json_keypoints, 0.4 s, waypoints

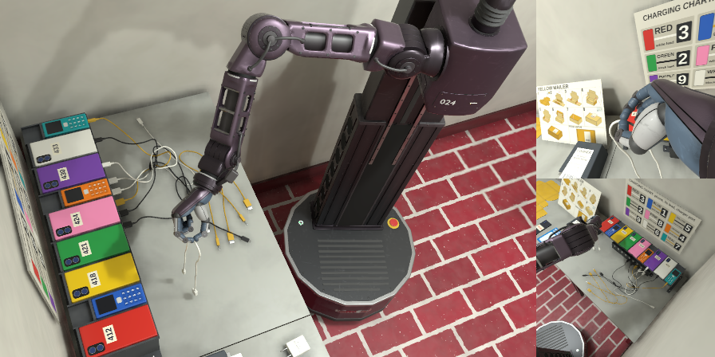R 421 -611 314, 81 18 -56, 25 -97 5, 0, tips 14 32 91, 17 43 92, 5 37 56, -9 35 50, -19 35 45. Base. Camera 957 -624 1450, -52 13 -84, 5 99 12
{"arm": {"points": [323.7, -632.8, 381.1, 418.4, -601.8, 313.6, 423.4, -621.1, 314.7], "thumb": [14.5, 31.6, 90.9], "index": [17.1, 42.7, 92.0], "middle": [5.5, 37.2, 55.8], "ring": [-8.7, 34.9, 49.5], "little": [-18.5, 34.6, 44.9]}, "base": [0.0, 0.0, 0.000]}

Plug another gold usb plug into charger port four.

{"arm": {"points": [323.7, -632.9, 381.2, 418.4, -601.7, 313.6, 423.5, -621.3, 314.7], "thumb": [15.1, 35.9, 88.8], "index": [17.2, 38.4, 89.6], "middle": [5.5, 37.2, 55.9], "ring": [-8.8, 34.9, 49.6], "little": [-18.2, 34.6, 45.0]}, "base": [0.1, 0.1, 0.000]}
